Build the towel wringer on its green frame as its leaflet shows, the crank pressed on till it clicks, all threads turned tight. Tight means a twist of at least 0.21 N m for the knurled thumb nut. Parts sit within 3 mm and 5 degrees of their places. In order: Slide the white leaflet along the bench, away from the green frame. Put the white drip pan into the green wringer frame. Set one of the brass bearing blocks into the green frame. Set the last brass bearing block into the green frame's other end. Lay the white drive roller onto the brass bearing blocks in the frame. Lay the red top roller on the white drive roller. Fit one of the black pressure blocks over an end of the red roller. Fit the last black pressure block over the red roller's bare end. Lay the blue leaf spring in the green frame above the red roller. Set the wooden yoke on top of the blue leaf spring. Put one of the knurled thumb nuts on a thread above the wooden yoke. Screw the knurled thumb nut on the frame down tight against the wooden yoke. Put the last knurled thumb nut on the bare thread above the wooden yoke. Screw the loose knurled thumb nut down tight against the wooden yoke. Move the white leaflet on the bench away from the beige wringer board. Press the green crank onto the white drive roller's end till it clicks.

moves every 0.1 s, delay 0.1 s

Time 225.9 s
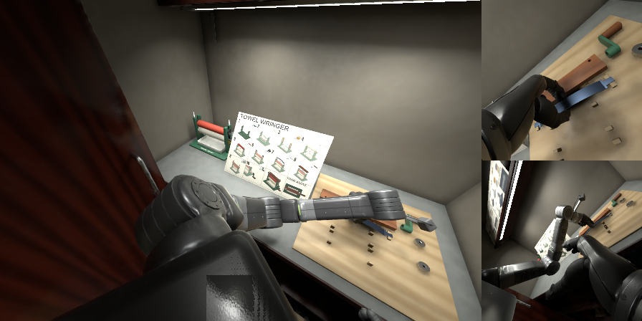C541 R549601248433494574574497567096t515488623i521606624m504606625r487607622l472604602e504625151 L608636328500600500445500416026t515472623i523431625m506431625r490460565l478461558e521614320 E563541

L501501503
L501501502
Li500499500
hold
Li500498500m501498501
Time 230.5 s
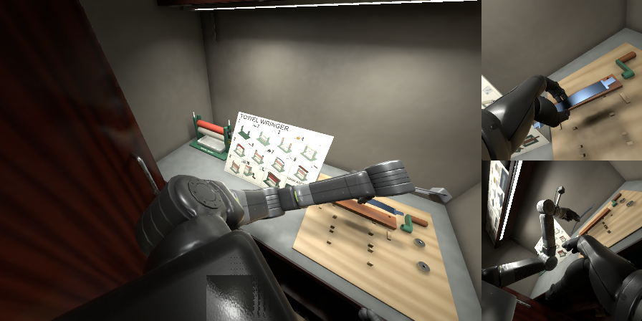C541 R549601248433494574574497567096t515488623i521606624m504606625r487607622l472604602e504625150 L600607334513599503453509412020t515471624i524436625m506435625r490457556l478459551e521608327 E563541

L477449514502493489500e513509475
L478455514503494491500e525516451
L474460516503494492500e525512451
L471460521505494492500e519500473
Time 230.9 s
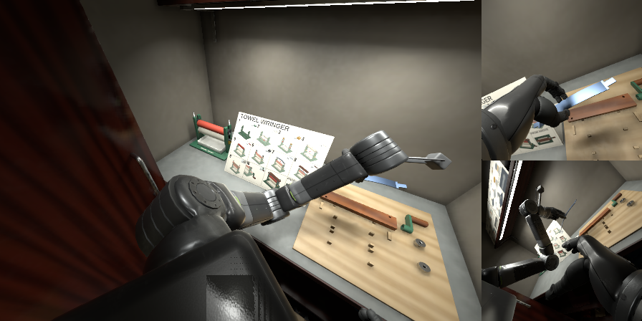C541 R549601248433494574574497567096t515488623i521606624m504606625r487607622l472604602e504625150 L592587340528596507464517409020t515471624i524436625m506435625r490457556l478459551e528611314 E563541

L467461527506496493500e510494495
L464466532508497495500e500493512
L461472536510499496500e485495529
L461480538512501498500e474500534
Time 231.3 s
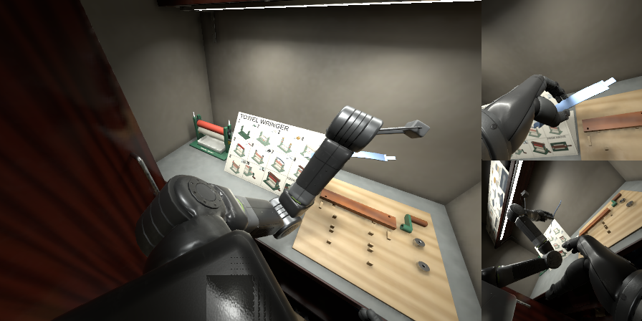C541 R549601248433494574574497567096t515488623i521606624m504606625r487607622l472604602e504625151 L578573351536592517470528409020t515471624i524436625m506435625r490457556l478459551e528609318 E563541

L461488539512503500500e467505530
L461493540513504502500
L460497541513504503500
L459500540512504504500
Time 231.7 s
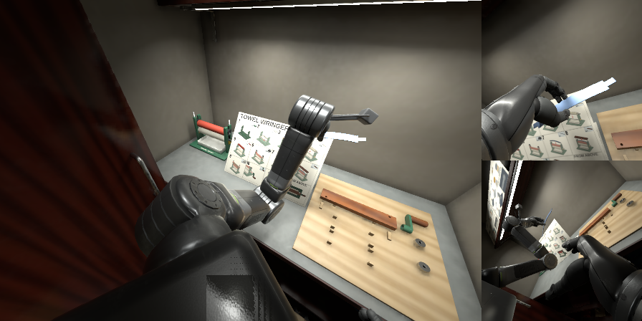C541 R549601248433494574574497567096t515488623i521606624m504606625r487607622l472604602e504625150 L563569367537588531466543416020t515471624i524436625m506435625r490457556l478459551e514612328 E563541

L458500539510504504500
L457500538508504504500
L455499536506503504500
L454499535504502504500
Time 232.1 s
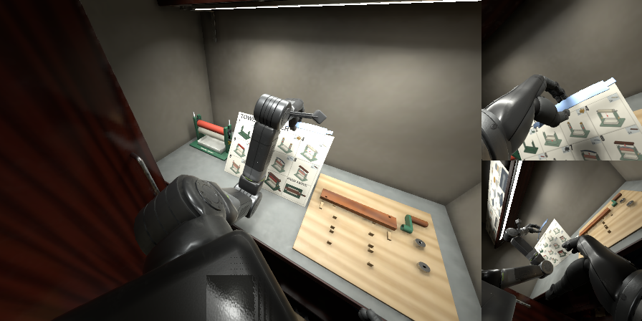C541 R549601248433494574574497567096t515488623i521606624m504606625r487607622l472604602e504625150 L546569383534585540459552425020t515471624i524436625m506435625r490457556l478459551e500614333 E563541

L453498533502501504500
L452497532501501504500
L451496530499500504500
L451496528497500504500
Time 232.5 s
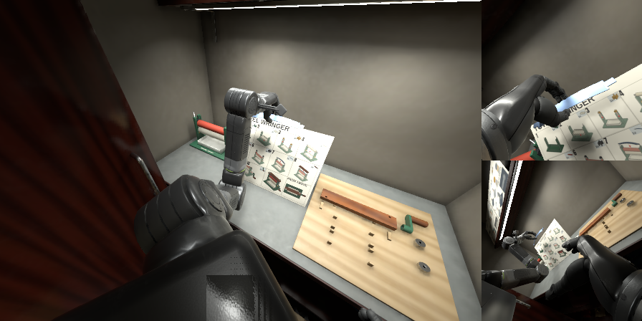C541 R549601248433494574574497567096t515488623i521606624m504606625r487607622l472604602e504625150 L527568397531586541455551427020t515471624i524436625m506435625r490457556l478459551e489612339 E563541

L450496527496500504500
L450496527495499504500
L450495527495499505500
L449495528495499505500
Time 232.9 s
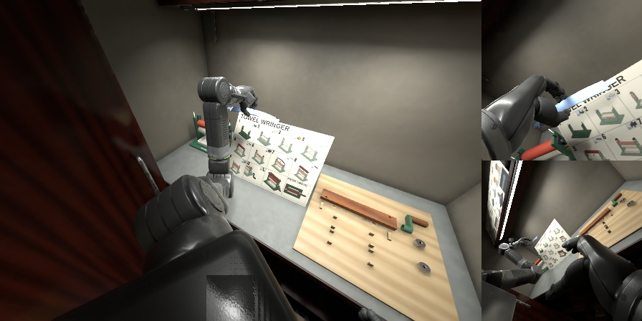C541 R549601248433494574574497567096t515488623i521606624m504606625r487607622l472604602e504625150 L506567408526590536453544424020t515471624i524436625m506435625r490457556l478459551e480605346 E563541

L449495528496500504500
L450496527496500504500
L451496527495499504500
L451496527495499505500
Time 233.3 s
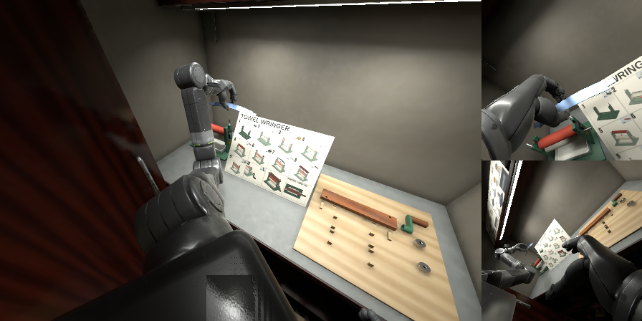C541 R549601248433494574574497567096t515488623i521606624m504606625r487607622l472604602e504625150 L486566419521593530450537421020t515471624i524436625m506435625r490457556l478459551e470595351 E563541

L451497529495499505500
L452500531495499506500
L458507534493499506500
L466516538491500507500
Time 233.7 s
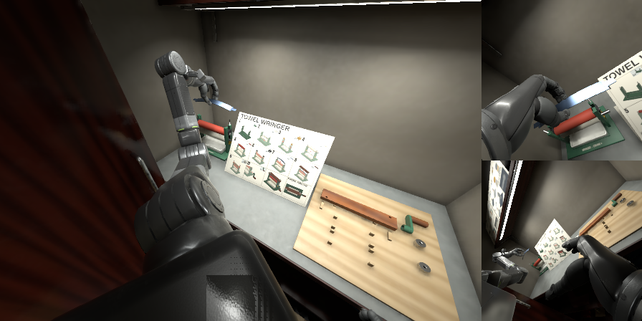C541 R549601248433494574574497567096t515488623i521606624m504606625r487607622l472604602e505625150 L466567431515596522449527418020t515471624i524436625m506435625r490457556l478459551e460582356 E563541

L482527539489500508500
L501536537488500509500e492465507
L513537530489500509500e500469507
L514531522492499507500e504474507
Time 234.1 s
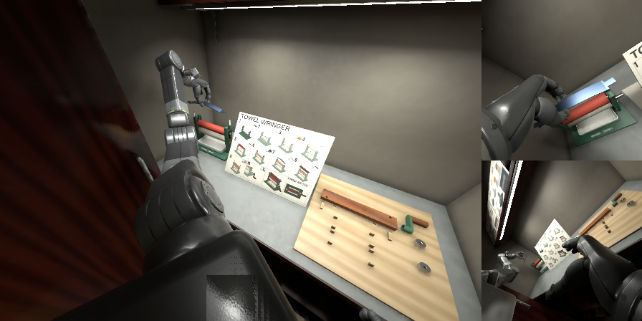C541 R550601248433494574574497567096t515488623i521606624m504606625r487607622l472604602e505625150 L460579445505600506446508416020t515471624i524436625m506435625r490457556l478459551e456568358 E563541

L509526513496499504500e506487505
L505524506e506504502
L503523501e505514501
L503522499
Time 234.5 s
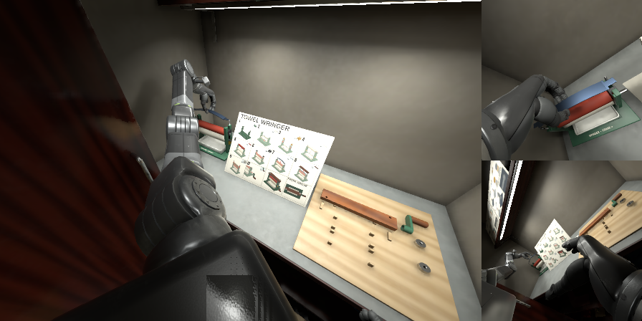C541 R549601248433494574574497567096t515488623i521606624m504606625r487607622l472604602e504625150 L462590450500600500447500415020t515471624i524436625m506435625r490457556l478459551e457567359 E563541

L502514499
hold
L502500499
hold
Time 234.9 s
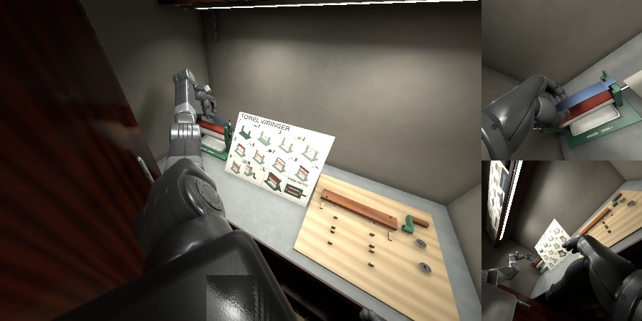C541 R549600248433494574574497567096t515488623i521606624m504606625r487607622l472604602e505625150 L462595450500600501447501415020t515471624i524436625m506435625r490457556l478459551e458570359 E563541

hold
hold
L502499499499500500500
L503498498
L503497497
